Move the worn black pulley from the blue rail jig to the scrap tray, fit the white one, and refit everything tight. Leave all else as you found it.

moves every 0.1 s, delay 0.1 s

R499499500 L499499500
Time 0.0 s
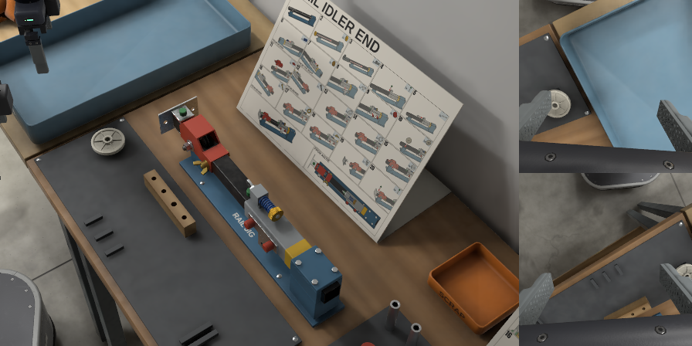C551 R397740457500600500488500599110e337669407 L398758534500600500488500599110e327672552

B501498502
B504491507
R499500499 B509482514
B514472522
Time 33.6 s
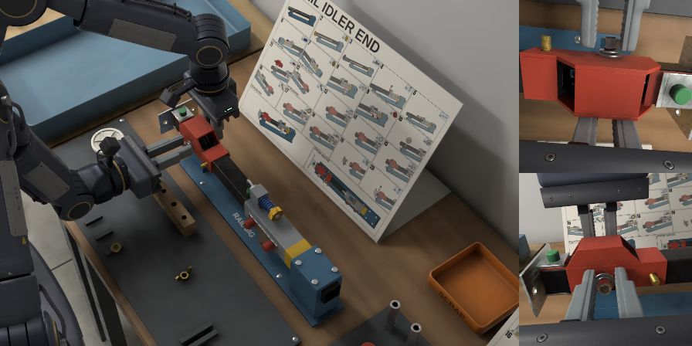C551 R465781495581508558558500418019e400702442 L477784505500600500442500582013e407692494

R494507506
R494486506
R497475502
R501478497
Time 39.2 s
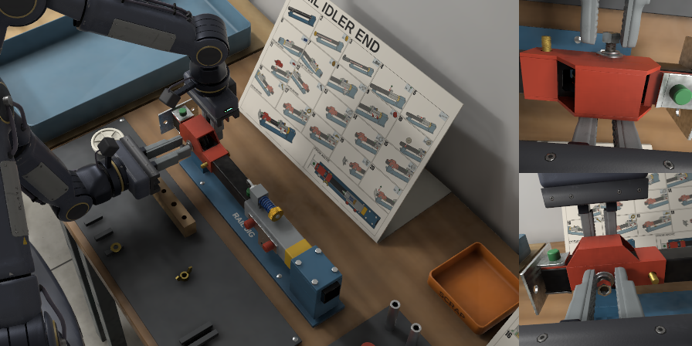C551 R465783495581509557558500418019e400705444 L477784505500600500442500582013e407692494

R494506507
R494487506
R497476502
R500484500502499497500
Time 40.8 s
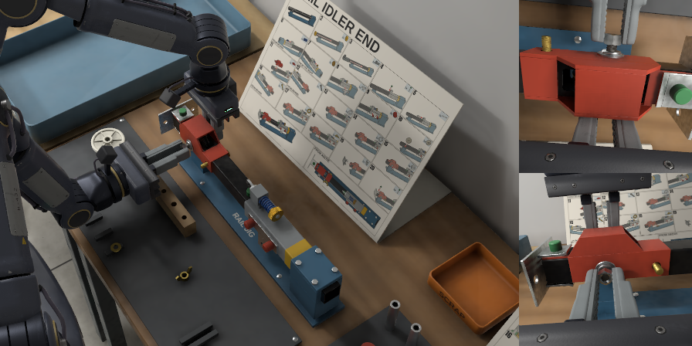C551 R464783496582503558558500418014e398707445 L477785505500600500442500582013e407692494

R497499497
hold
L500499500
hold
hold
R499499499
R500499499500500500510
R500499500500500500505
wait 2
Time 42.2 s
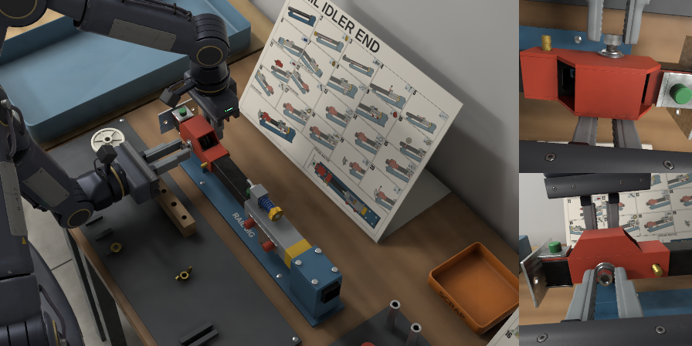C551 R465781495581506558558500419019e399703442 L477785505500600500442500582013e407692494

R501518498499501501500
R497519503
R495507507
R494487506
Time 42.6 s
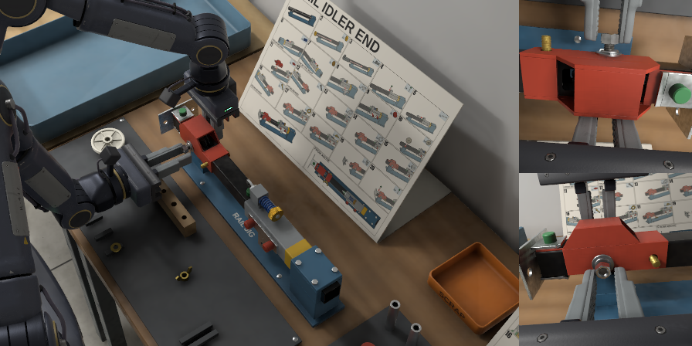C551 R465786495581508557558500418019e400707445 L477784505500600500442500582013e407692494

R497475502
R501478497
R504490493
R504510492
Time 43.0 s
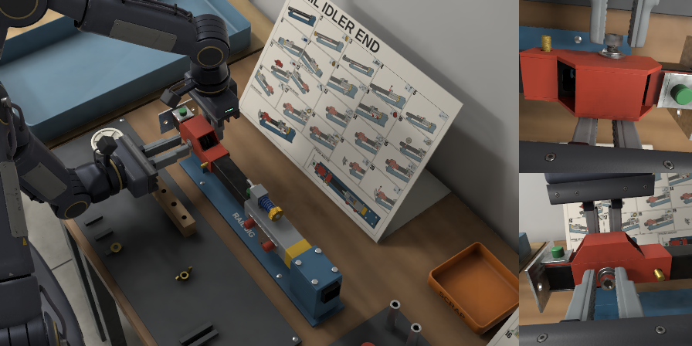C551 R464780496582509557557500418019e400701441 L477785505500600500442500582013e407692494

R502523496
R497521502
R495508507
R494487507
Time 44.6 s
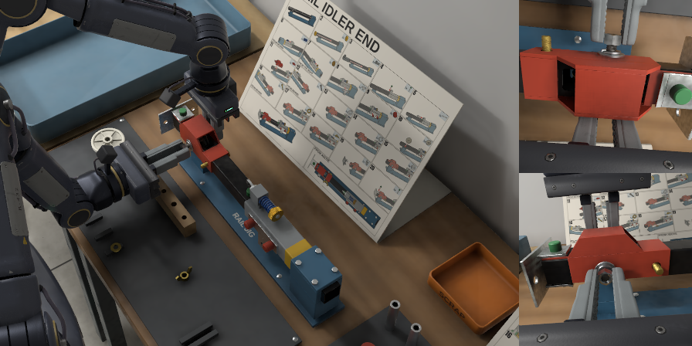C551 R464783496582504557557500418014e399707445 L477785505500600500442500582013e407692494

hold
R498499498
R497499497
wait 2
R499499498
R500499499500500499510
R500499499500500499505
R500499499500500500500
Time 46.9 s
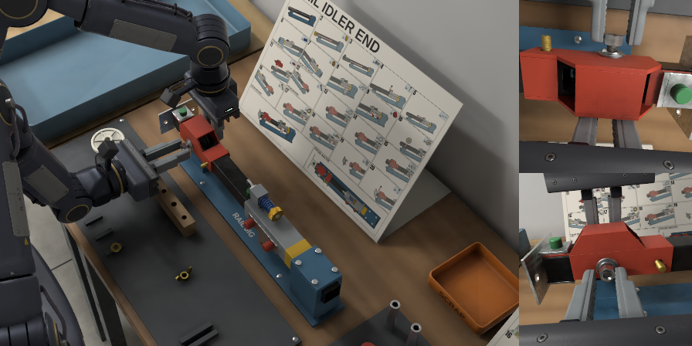C551 R464781496582509557557500418019e400701441 L477785505500600500442500582013e407692494

R504511492
R501523496
R497520503
R495507507
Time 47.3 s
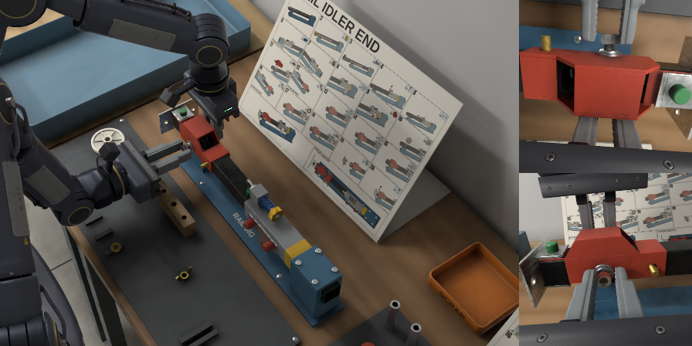C551 R465785495581508558558500419019e400706445 L477784505500600500442500582013e407692494

R495487506
R497475502
R501478497
R504491493
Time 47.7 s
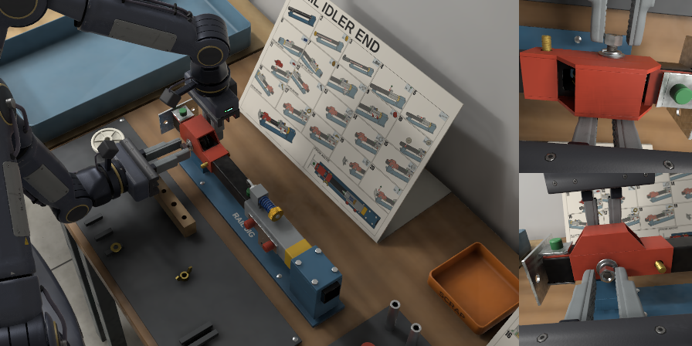C551 R464781496582509557557500418019e401701441 L477785505500600500443500582013e407692494

R504511492
R501523496
R497520502
R495507507
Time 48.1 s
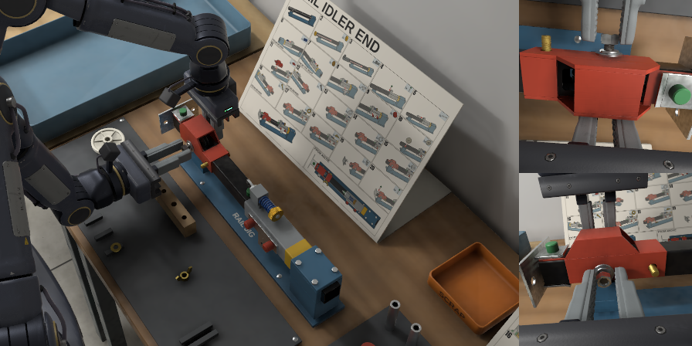C551 R465785495581508558558500419019e401707445 L477784505500600500442500582013e407692494

R495487507
R497476503
R499484499502500497500
R500500497503499495500
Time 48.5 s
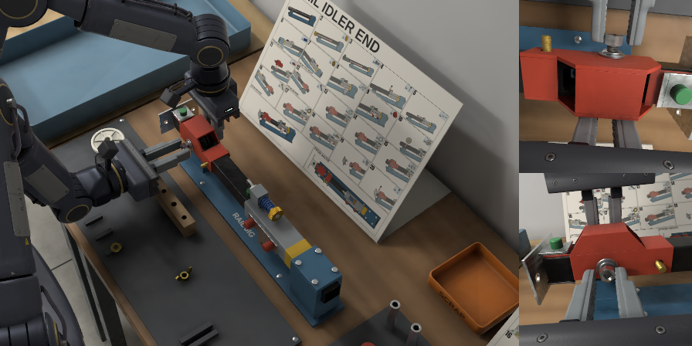C551 R464781496582509557557500418019e400703442 L477785505500600500442500582013e407692494

R500507497
R501503498501500498500
hold
R500499499500500500482
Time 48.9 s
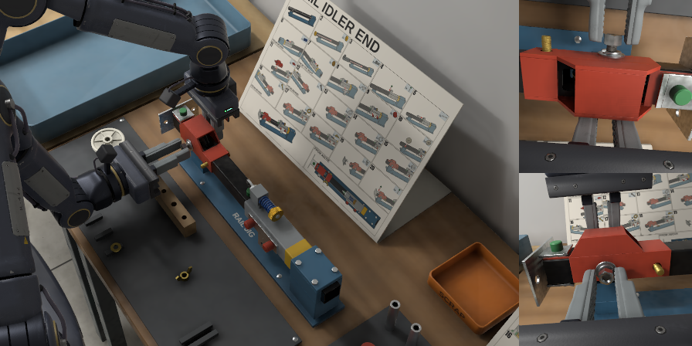C551 R464783496582503558558500418019e399707445 L477785505500600500442500582013e407692494

R499499499
hold
hold
hold
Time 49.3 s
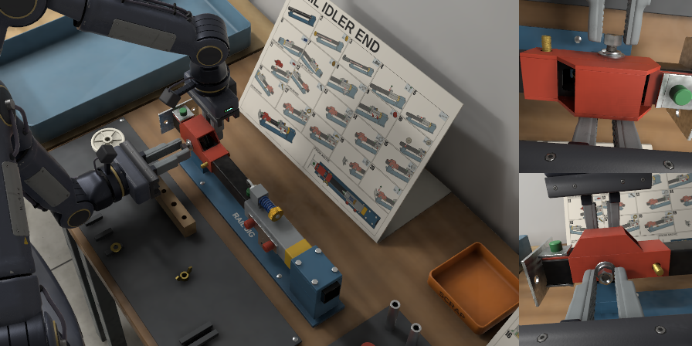C551 R464783496582504558558500418019e399706445 L477785505500600500442500582013e407692494

hold
hold
R498499498
R497499497
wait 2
R499500499
R500500500501500500510
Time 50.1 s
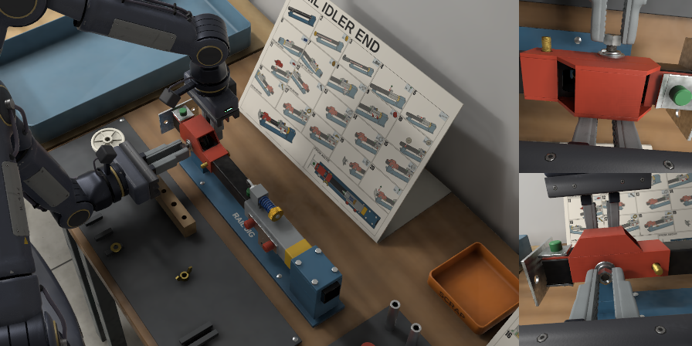C551 R464783496582504558558500418014e399706444 L477785505500600500442500582013e407692494

R500499500501500500505
R500499500500500500500e497501501
R500499499
hold
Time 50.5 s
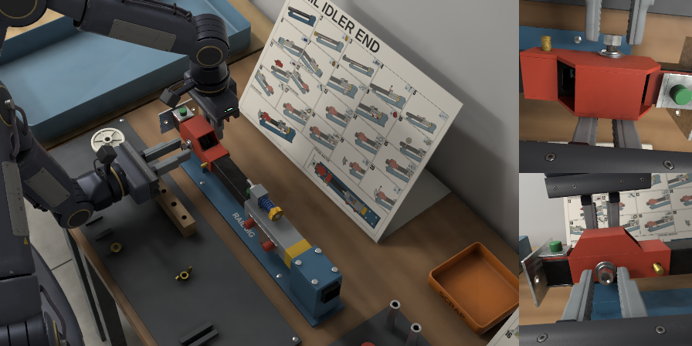C551 R464783496582504558558500418024e398707445 L477784505500600500442500582013e407692494

hold
R500498499
R502492496499500502500
R503490494497500504500
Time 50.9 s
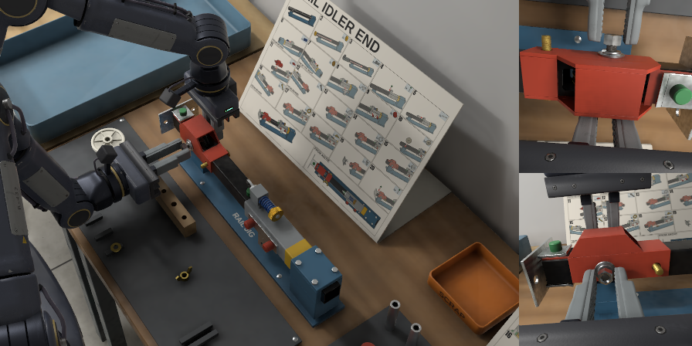C551 R464783496582504558558500418019e399705444 L477785505500600500442500582013e407692494

R502503495
R501518498
R497519503500501501500
R495507507
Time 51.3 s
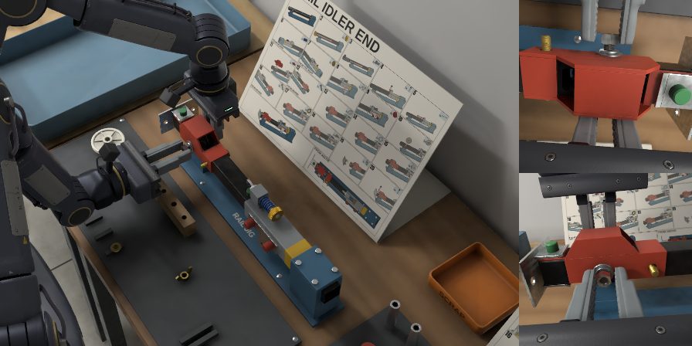C551 R465784495581508558558500419019e400705444 L477784505500600500442500582013e407692494

R495488506
R497476502
R501479497
R503491492500499499500
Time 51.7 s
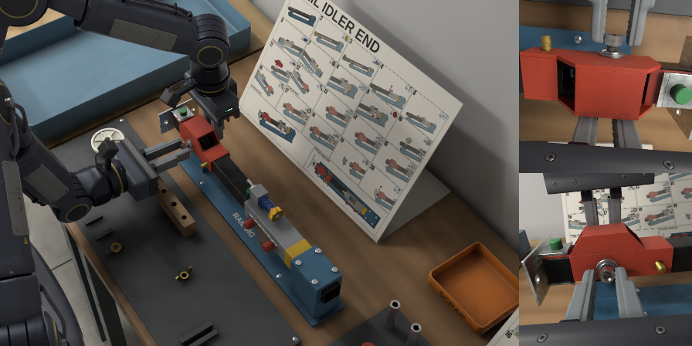C551 R464781496582509557557500418019e400701441 L477785505500600500443500582013e407692494

R504510492
R501523497
R498521503
R495507507
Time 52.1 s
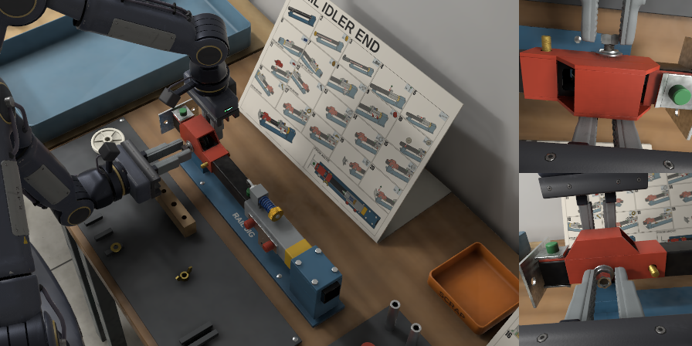C551 R465784495581508558558500419019e400705444 L477784505500600500442500582013e407692494

R494487506
R497475502
R501477497
R504491492
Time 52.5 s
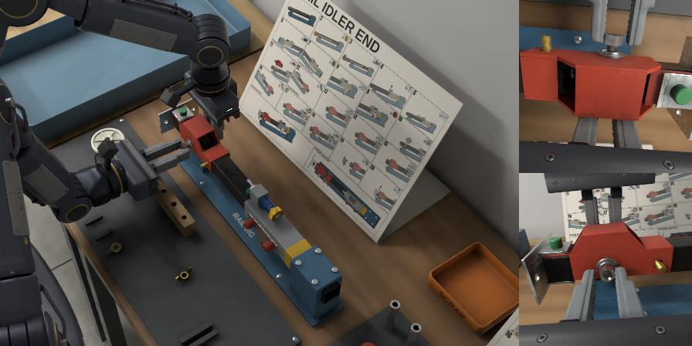C551 R464781496582509557557500418019e400701442 L477785505500600500442500582013e407692494

R504510492
R501523496
R497520502
R495507507
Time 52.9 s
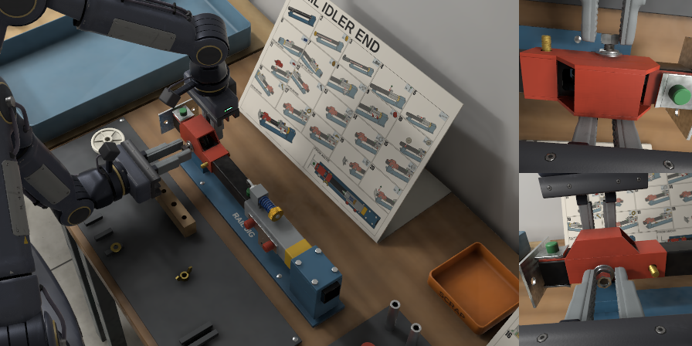C551 R465786495581508558558500418019e400706445 L477784505500600500442500582013e407692494

R495487507
R497475502
R501477497
R504492492
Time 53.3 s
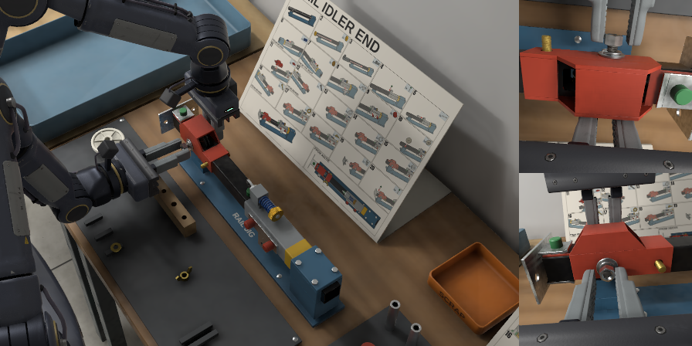C551 R464781496582509557557500418019e401701441 L477785505500600500442500582013e407692494

R504511492
R501523497
R498520503
R495507507
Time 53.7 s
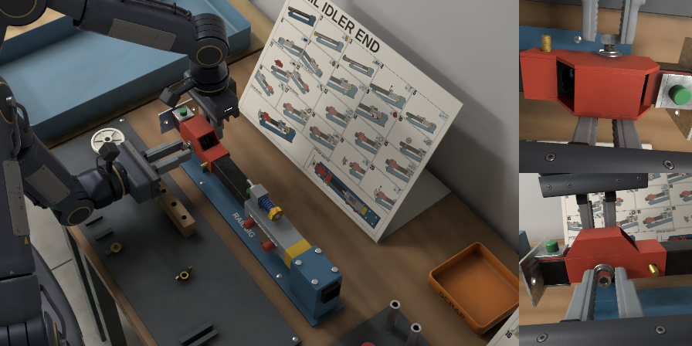C551 R465786495581508558558500418019e401706445 L477784505500600500442500582013e407692494

R494487506
R496476502
R499484499502499497500
R501499497504499495500
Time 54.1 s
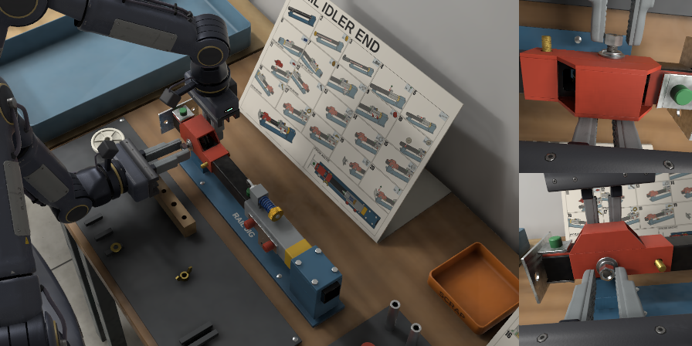C551 R464781496582509557557500418019e400703443 L477785505500600500443500582013e407692494

R501506497
hold
hold
R499500499500500500482
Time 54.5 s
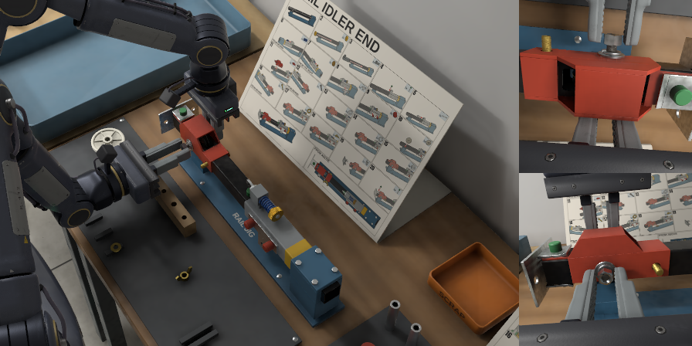C551 R464783496582504558558500418019e400706445 L477785505500600500442500582013e407692494

hold
hold
hold
hold
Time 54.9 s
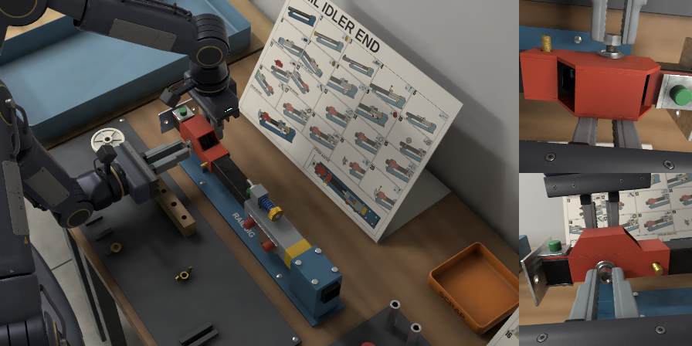C551 R464783496582504557557500418014e399706445 L477785505500600500442500582013e407692494

hold
hold
R498499498
R497499498
hold
R497499498
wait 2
R497499498482499487500
R498499498464498475500
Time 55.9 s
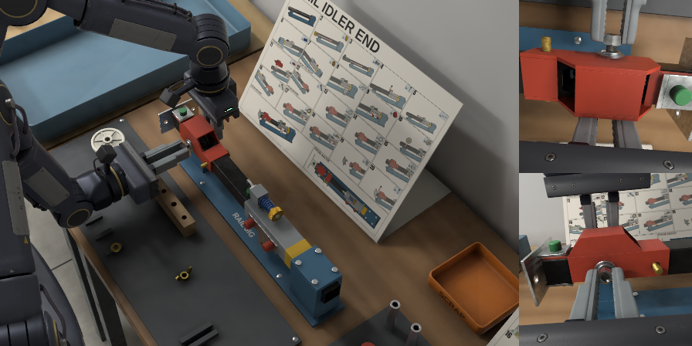C551 R464783496582504557557498418014e399706445 L477785505500600500442500582013e407692494

R497499498456498469500
R497499498454497468500
R497499499453497467500
R498499499454498468500e474512496
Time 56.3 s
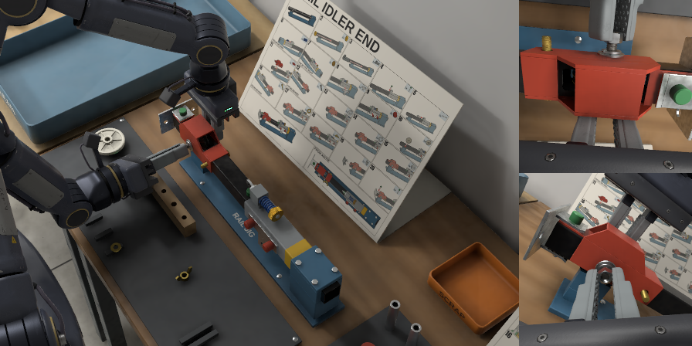C551 R464783495582504557539424449014e389710443 L477784505500600500442500582015e407692494

R499499500454498468500
R499499500458498471500
R499500500472498481500
R498500500488499492500
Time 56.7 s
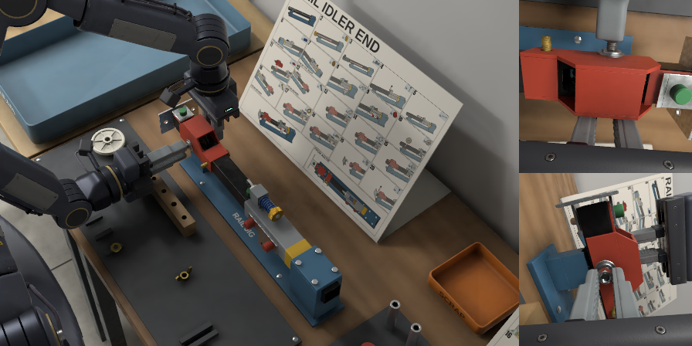C551 R464783495582503557504400500014e380714442 L477784505500600500443500582015e407692494

hold
hold
R497499499
R496499498
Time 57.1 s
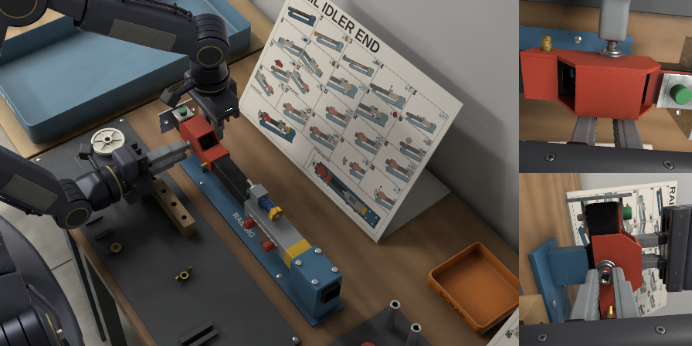C551 R464783495582504557503400502014e380714442 L477784505500600500442500582015e407692494

R495499498
R496499498
R498499498
hold
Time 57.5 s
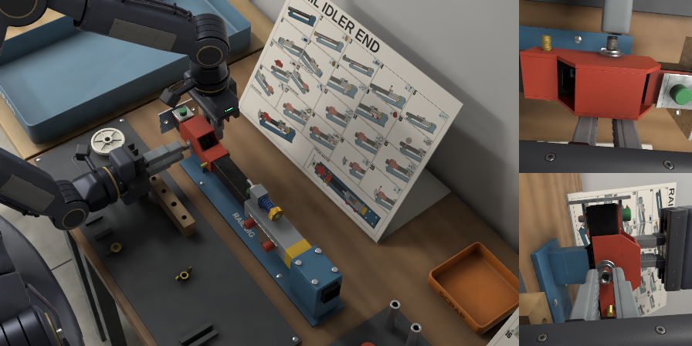C551 R462783494582504558503400502014e379714441 L477785505500600500442500582013e407692494

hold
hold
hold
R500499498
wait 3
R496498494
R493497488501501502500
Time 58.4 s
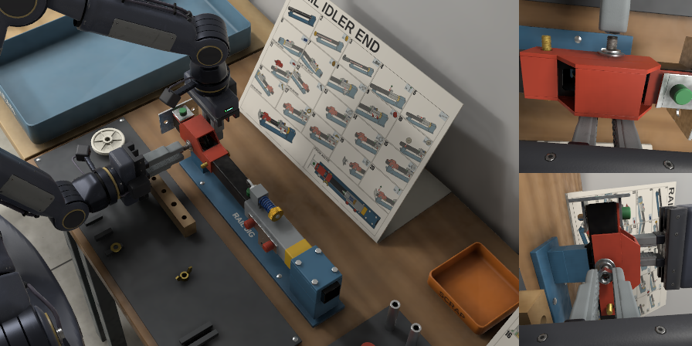C551 R462783494582504558503400502014e379713441 L477785505500600500442500582013e407692494

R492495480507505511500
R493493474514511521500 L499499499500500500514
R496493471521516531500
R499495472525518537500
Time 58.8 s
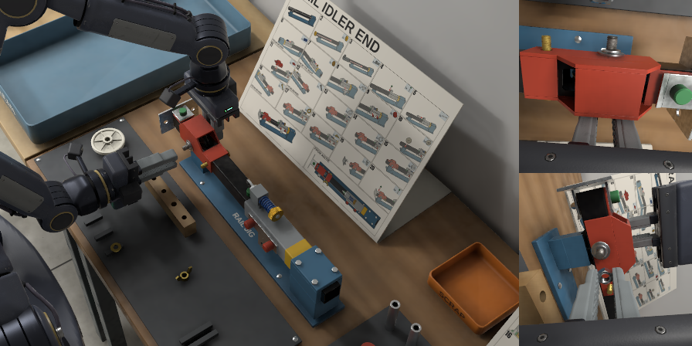C551 R460781487585511552518402491014e380705436 L477785505500600500442500582013e407692494

R501495471528520541500e541446465
R501495471528520542500e544450459
R501495470527521542500
R500496471526520542500 L500498499
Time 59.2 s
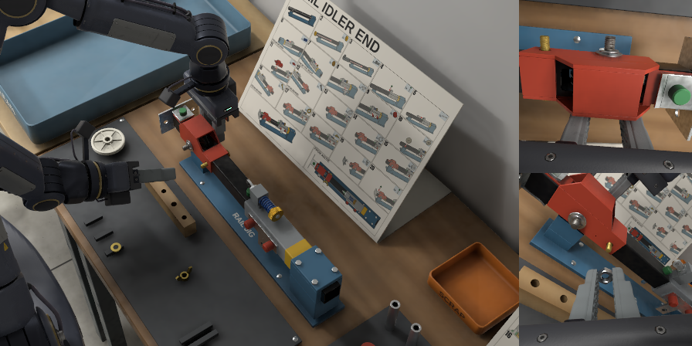C551 R460779474580546538560443444014e401679418 L477785505500600500442500582027e407692495

R500499470520519541500 L501494500
R500503468513518540500 L502489499
R499509471501512535500e559488455 L505487495
R498514475490506529500e559498469 L507488491
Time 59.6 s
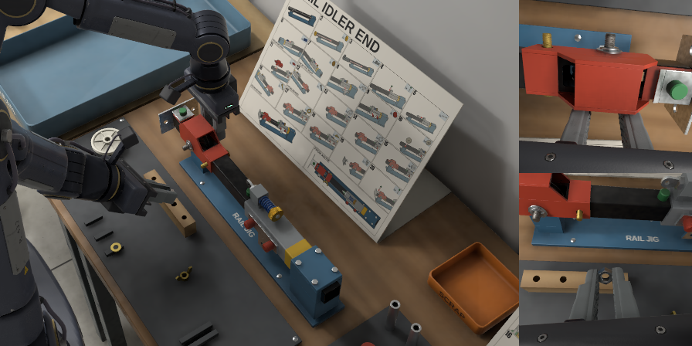C551 R460780462554577535559495419014e424669397 L478782505500600500442500582027e407691494

R498515476485502526500e555505480 L508490490
R497520473481500528500 L511493485
R496525470479499531500 L515497477
R495531474481499529500 L514505475
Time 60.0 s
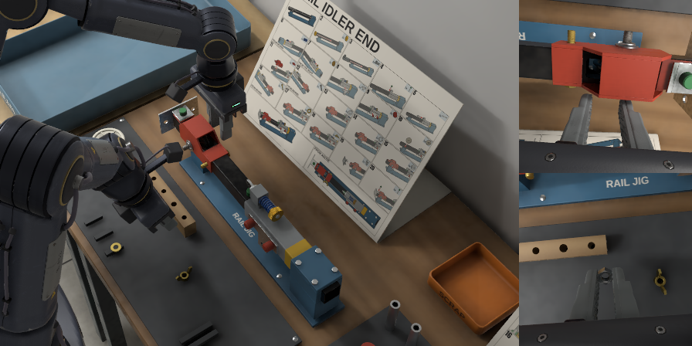C551 R460787452521597514557500418014e446673391 L482778500500600500442500582027e410692491

R495533484488499519500 L508512482
R496530492494500508500 L501514491
R498520497 L498512496
R499510499500500500513 L498507498500500500473
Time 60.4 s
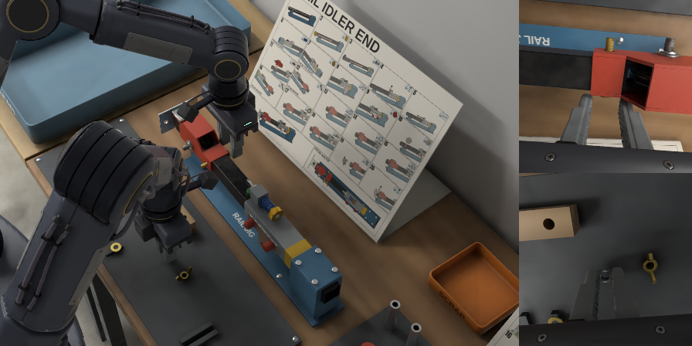C551 R459799446498600499557500418014e456679398 L485783493500600500442500582027e413694489

hold
L499500500
hold
hold
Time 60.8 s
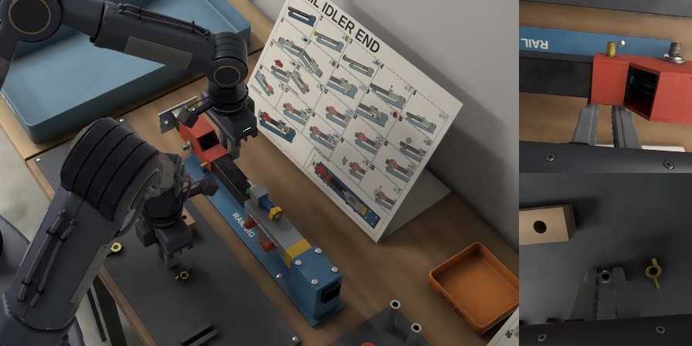C551 R459801446498600499557500418027e456680399 L485784493500600500442500582012e413694489

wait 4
R499500500
hold
hold
R499499500
hold
hold
R499490501500500499500 L502500501
R499479504502500497495 L505500504
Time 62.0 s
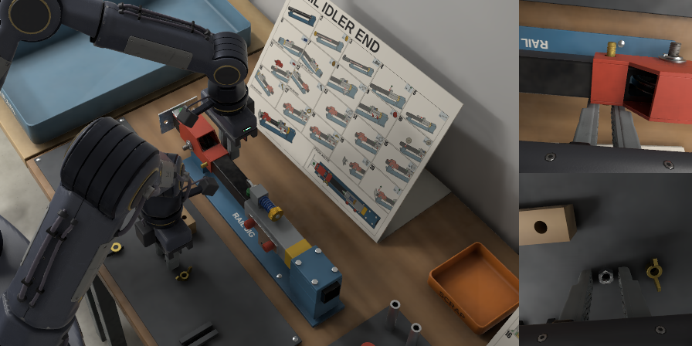C551 R458801446498600499557500418027e456680399 L485784493500600500442500582012e413694489

R499468515508500487500 L511500508
R499463527515500476500 L516499511
R498467535519500471500 L516499512
R499472536520500471500 L515499511
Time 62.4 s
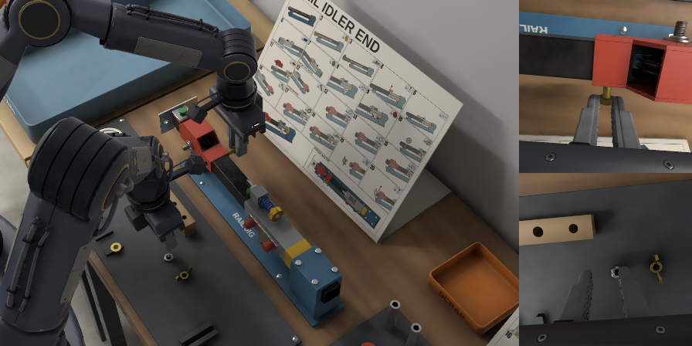C551 R459789452515598510557499418027e446674394 L489784496499600500442500582012e416698489

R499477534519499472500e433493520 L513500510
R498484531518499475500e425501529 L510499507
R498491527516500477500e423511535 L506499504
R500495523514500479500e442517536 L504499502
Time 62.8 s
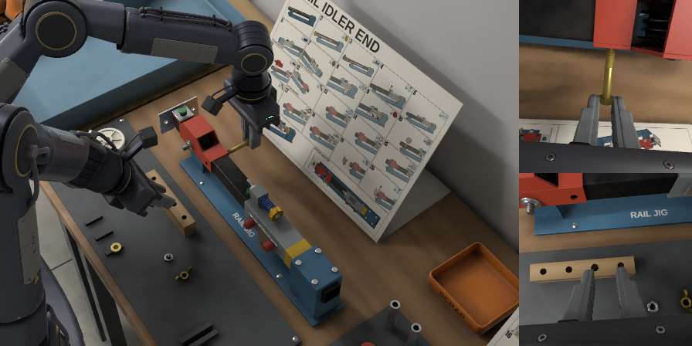C551 R458780468552577537558500418022e412671404 L495784501499600500442500582012e421704490

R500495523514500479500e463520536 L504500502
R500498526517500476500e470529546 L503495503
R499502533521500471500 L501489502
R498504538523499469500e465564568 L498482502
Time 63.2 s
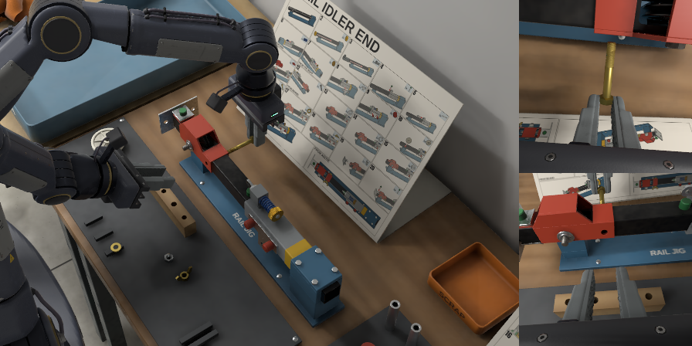C551 R458779476571552548557499418022e400679416 L497784502500600500442500582012e422705490

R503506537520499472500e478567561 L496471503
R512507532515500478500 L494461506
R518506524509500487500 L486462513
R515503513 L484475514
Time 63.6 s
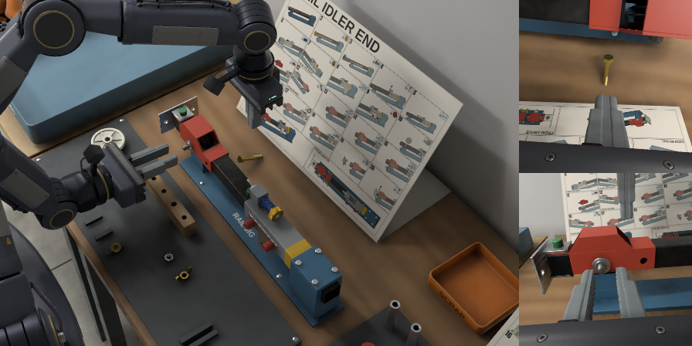C551 R460781492581508558558500418022e389704440 L496773504500600500442500582000e420702490

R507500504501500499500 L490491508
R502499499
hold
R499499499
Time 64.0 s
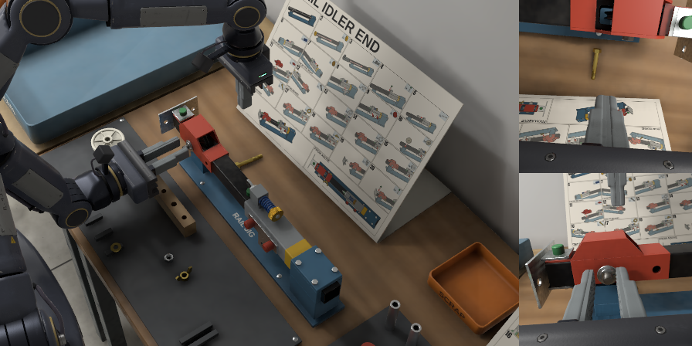C551 R464782495582502558558500418022e391709443 L492767508500600500442500582000e416698491

R500500500 L500501498500501500528
R504500501 L501510495500503501500
R508499502 L503521492499505502500
R508499503 L505534488498507503500
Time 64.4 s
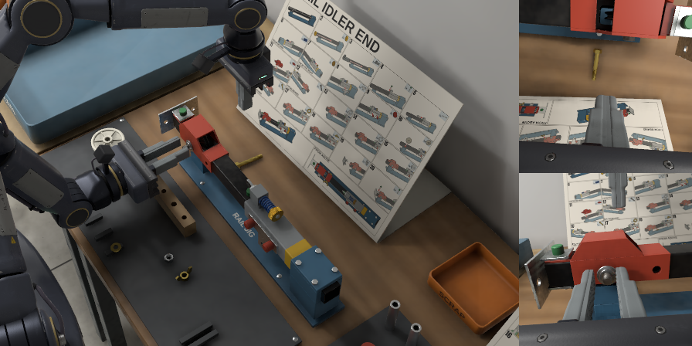C551 R465782496582502558558500418022e392709444 L492770507499600500445500583005e417700491

R506499502 L506541488498508503500
R503500501 L503543491
R501500499500500500478 L501538495500502500500
L500529498500501500500
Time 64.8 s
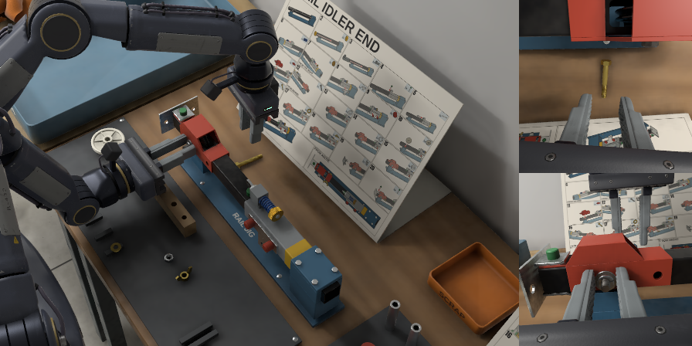C551 R467782497582502558558500418022e393709445 L494787503495600497452500588028e423707492

L500519499
L500509499
hold
hold
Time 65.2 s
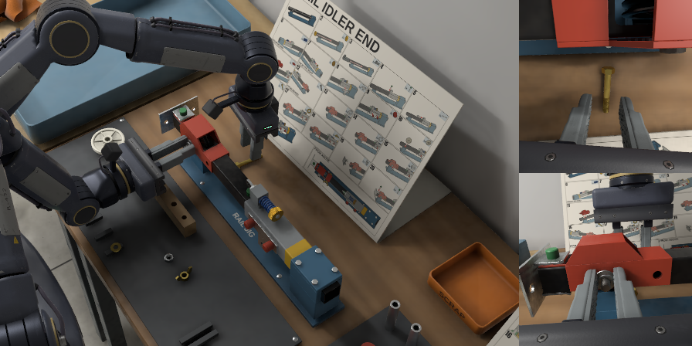C551 R467782497582502558558500418016e393709445 L494794503495600497452500588028e424710492

L499499499
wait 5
L500499499
hold
hold
R497499497 L499504498500499500500
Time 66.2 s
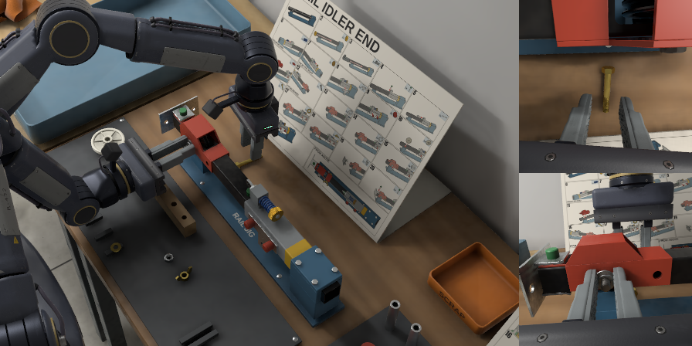C551 R467782497582502558558500418016e393709445 L494794503495600497452500588028e424710492

R492499494500500501500 L498509498500498500500
R483498488500500502500 L497515499500497500500
R477495482497500504500e487483484 L497518499501497500500
R473492475490501514500e494456464 L498516498
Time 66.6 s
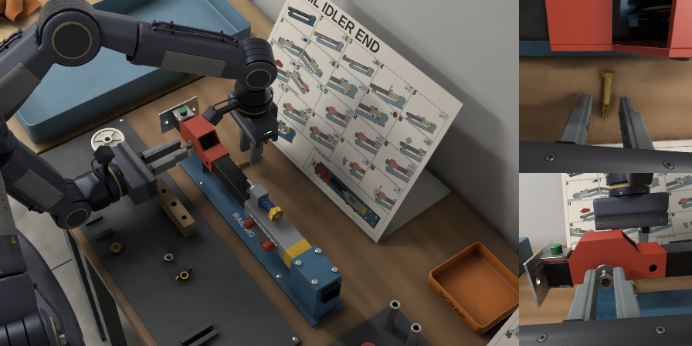C551 R461781493581505558558500418016e389706441 L493799503495600497449500586028e424711493

R472491470482501525500e513432444 L499509498
R473492468479501531500e531428435 L500504499500500499500
R475495470479500532500
R477498474479500531500e551456444 L500500499500500500472
